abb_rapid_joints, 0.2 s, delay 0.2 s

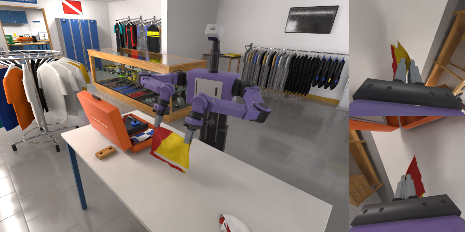R joints 96 40 88 107 -74 -105 25, 548 -139 253, 36 -10 -93, -90 24 -38, 3. L joints 78 31 109 91 -82 -104 -17, 609 95 254, 37 -10 -93, 89 -24 38, 12. Torso joints 825. Base. Camera 1385 456 776, -79 -45 -41, -51 86 2
T_ROB_R: MoveAbsJ [96.0,40.5,87.6,106.5,-74.0,-105.0,24.6], vmax, fine, tool0;
T_ROB_R: g_MoveTo 2.7;
T_ROB_L: MoveAbsJ [78.2,31.1,109.4,90.7,-82.0,-104.4,-16.7], vmax, fine, tool0;
T_ROB_L: g_MoveTo 11.6;
Set_torso [824.7];
Set_base [0.0,0.0,0.0];

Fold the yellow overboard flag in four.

T_ROB_R: MoveAbsJ [96.1,40.3,87.6,106.1,-73.9,-105.0,24.4], vmax, fine, tool0;
T_ROB_R: g_MoveTo 3.1;
T_ROB_L: MoveAbsJ [78.4,30.8,109.4,90.3,-81.9,-104.5,-16.7], vmax, fine, tool0;
T_ROB_L: g_MoveTo 6.8;
